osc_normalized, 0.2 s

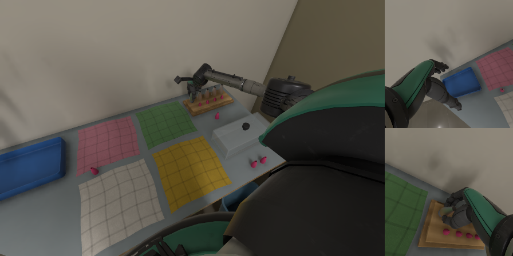R 616 -442 61, 0 -1 -100, 93 -36 1, 22, tips 15 27 124, 24 64 125, 6 64 126, -10 43 56, -22 42 50. L 546 240 376, 0 0 -100, -100 0 0, 96, tips 15 12 123, 21 -106 124, 4 -106 125, -13 -107 122, -28 -104 102. Base. Head -36 49. Camera 76 -46 592, 52 -38 -77, -58 -81 2

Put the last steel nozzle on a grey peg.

[0.000, -0.002, -0.042, 0.000, 0.000, 0.000, 0.86, 0.007, 0.002, 0.000, 0.000, 0.000, 0.000, 0.000, 0.000, 0.000, 0.000, 0.000, 0.000, 0.000, 0.000, 0.000, 0.000, 0.000, 0.000, 0.000, 0.000, 0.000, -1.00, 0.000, 0.000, 0.000, 0.000, 0.000, 0.000, 0.000, 0.000, 0.000, 0.000, 0.000, 0.000, 0.000, 0.000, 0.000, 0.000, 0.000, 0.000, 0.000, 0.000]
